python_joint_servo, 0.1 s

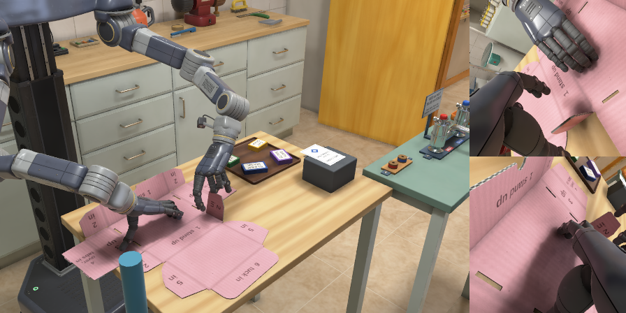R joints 35 56 -69 57 87 -72 -82, 562 -142 -4, 11 2 -99, 0 100 2, 96, tips 15 -37 105, 21 130 107, 4 132 107, -13 131 105, -30 124 84. L joints 10 74 -76 38 101 -61 -81, 653 11 71, 26 -1 -97, 5 100 0, 88, tips 15 4 125, 23 -97 126, 6 -102 125, -10 -40 66, -21 -39 59. Torso joints 558. Base. Camera 1305 -756 741, -53 70 -48, 79 61 1
right.servo_j([0.602, 0.977, -1.206, 1.000, 1.519, -1.253, -1.425])
right.gripper.move(0.096)
right.move_thumb(0.015, -0.037, 0.105)
right.move_index(0.021, 0.130, 0.107)
right.move_middle(0.004, 0.132, 0.107)
right.move_ring(-0.013, 0.131, 0.105)
right.move_little(-0.030, 0.124, 0.084)
left.servo_j([0.169, 1.290, -1.321, 0.659, 1.765, -1.060, -1.408])
left.gripper.move(0.088)
left.move_thumb(0.015, 0.004, 0.125)
left.move_index(0.023, -0.097, 0.126)
left.move_middle(0.006, -0.102, 0.125)
left.move_ring(-0.010, -0.040, 0.066)
left.move_little(-0.021, -0.039, 0.059)
torso.move(0.558)
base.move(0.000, 0.000, 0.000)

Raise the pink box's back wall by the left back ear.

right.servo_j([0.612, 0.956, -1.231, 1.014, 1.478, -1.227, -1.433])
right.move_thumb(0.017, -0.031, 0.110)
right.move_index(0.023, 0.129, 0.107)
right.move_middle(0.006, 0.113, 0.116)
right.move_little(-0.031, 0.125, 0.083)
left.servo_j([0.167, 1.283, -1.320, 0.656, 1.763, -1.057, -1.412])
left.gripper.move(0.082)
left.move_thumb(0.015, 0.001, 0.125)
left.move_index(0.023, -0.094, 0.126)
left.move_middle(0.006, -0.097, 0.125)
left.move_ring(-0.010, -0.040, 0.067)
torso.move(0.557)
